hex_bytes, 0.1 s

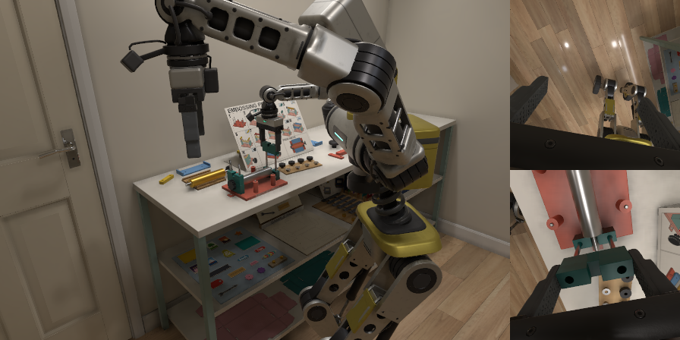R 41 471 1399, 0 100 1, -64 0 77, 79. L -108 180 591, 0 100 0, -8 0 100, 110. Base. Camera 622, -2 38 93, 100 5 0

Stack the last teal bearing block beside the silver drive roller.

800800817800800800630800800800800800800000800800800
